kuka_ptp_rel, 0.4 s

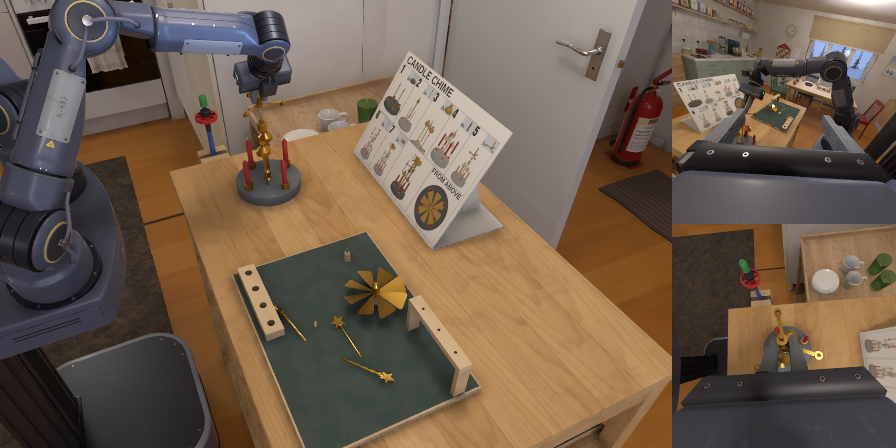R joints -51 58 -57 69 -120 -77 -96, 545 45 255, 0 57 -82, 100 0 0, 14. L joints -41 -33 -68 101 37 93 92, 286 294 459, 35 -93 -9, -92 -36 13, 110. Torso joints 577. Base. Camera 260 -1010 827, 30 68 -66, 91 -42 -1

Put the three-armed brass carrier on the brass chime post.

R: PTP_REL {A1 0.81, A2 1.25, A3 1.16, A4 1.98, A5 0.99, A6 2.40, A7 -2.46}
R: GRIP(10.9)
